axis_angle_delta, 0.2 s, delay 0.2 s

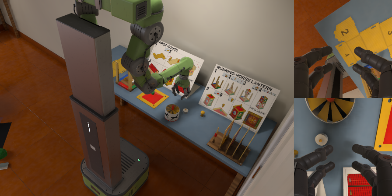R 389 -265 112, 0 1 -100, 3 100 1, 33, tips 18 -25 146, 18 25 146, -18 25 146, -18 -25 146. L 336 505 282, 0 0 -100, 84 -55 0, 39, tips 18 28 146, 18 -27 147, -18 -27 147, -18 27 147. Base. Camera -700 -790 1160, 59 44 -68, 62 -78 4

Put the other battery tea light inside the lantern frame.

right position: -1.1 -6.3 -2.0; rotation: -1.00 -0.04 0.01 0.7; gripper: 3.3; thumb: 0.0 0.0 0.0; index: 0.0 0.0 0.0; middle: 0.0 0.0 0.0; ring: 0.0 0.0 0.0
left position: 0.0 0.0 0.0; rotation: 0.90 0.44 -0.03 0.1; gripper: 3.9; thumb: 0.0 0.0 0.0; index: 0.0 0.0 0.0; middle: 0.0 0.0 0.0; ring: 0.0 0.0 0.0
base: 0.0 0.0 0.0
